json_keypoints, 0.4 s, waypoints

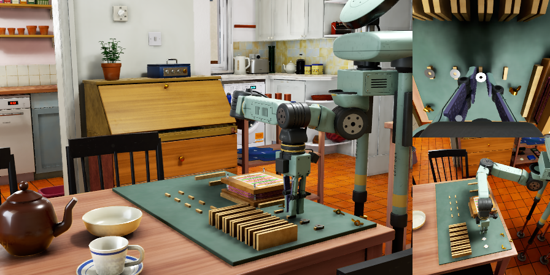R 537 359 792, 0 0 -100, 39 -92 0, 19. Base. Camera 946 1600 1199, -14 -98 -16, -99 15 -2
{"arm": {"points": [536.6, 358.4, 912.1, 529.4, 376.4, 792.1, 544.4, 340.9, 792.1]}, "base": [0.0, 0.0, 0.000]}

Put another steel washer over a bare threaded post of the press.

{"arm": {"points": [536.4, 293.0, 966.4, 529.8, 309.2, 846.4, 543.0, 278.0, 846.3]}, "base": [0.0, -0.4, 0.000]}
